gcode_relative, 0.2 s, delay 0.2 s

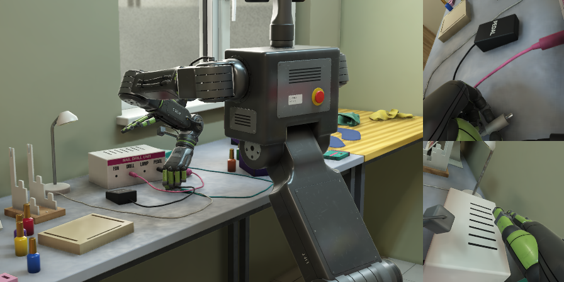R 591 46 117, -12 26 -96, 37 91 20, 30, tips 55 104 75, 27 145 96, 4 153 102, -18 144 98, -40 123 85. L 392 107 -4, 0 0 -100, 47 -88 0, 4, tips 18 -33 107, 18 -61 108, 6 -44 74, -10 -40 66, -21 -39 59. Base. Camera -1299 1276 573, 77 -60 -20, -62 -79 0

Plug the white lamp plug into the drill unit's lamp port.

T1 G91 G1 X0.0 Y0.0 Z0.0 A0.0 B0.0 C0.0 S30.3
T2 G91 G1 X0.0 Y0.0 Z0.0 A0.0 B0.0 C0.0 S0.3
T2 M100 (thumb) 0.7 -4.8 -3.2
T2 M100 (index) 0.6 5.8 -3.5
T2 M100 (middle) 0.1 0.2 -3.3
T2 M100 (ring) 0.0 0.0 -3.0
T2 M100 (little) -0.3 0.1 -2.1
